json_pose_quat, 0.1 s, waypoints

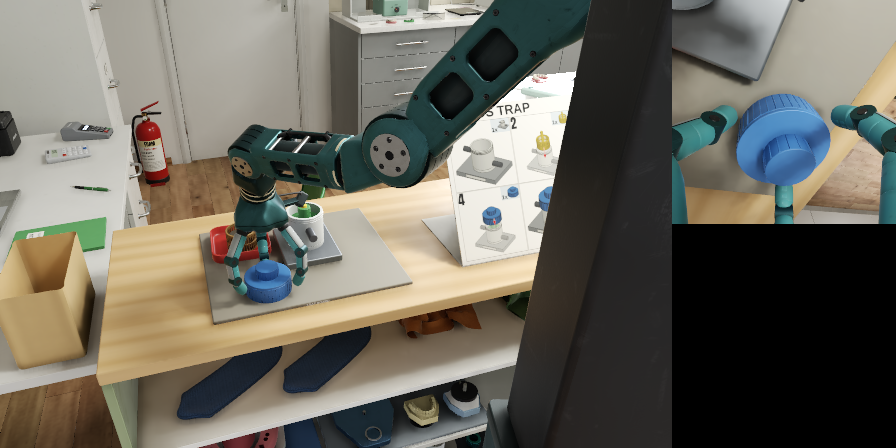R 349 393 896, -22 -6 -97, -94 -25 23, 93, tips 0 -55 152, 47 27 153, -47 27 153. Camera -411 241 1442, 86 3 -50, 3 -100 -2
{"arm": {"position": [0.349, 0.393, 0.896], "rotation": [0.092, 0.787, -0.607, -0.068], "gripper": 0.093, "thumb": [0.000, -0.055, 0.152], "index": [0.047, 0.027, 0.153], "middle": [-0.047, 0.027, 0.153]}}

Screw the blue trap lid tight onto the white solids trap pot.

{"arm": {"rotation": [0.088, 0.787, -0.607, -0.066], "gripper": 0.090, "thumb": [0.000, -0.052, 0.152], "index": [0.045, 0.026, 0.153], "middle": [-0.045, 0.026, 0.153]}}
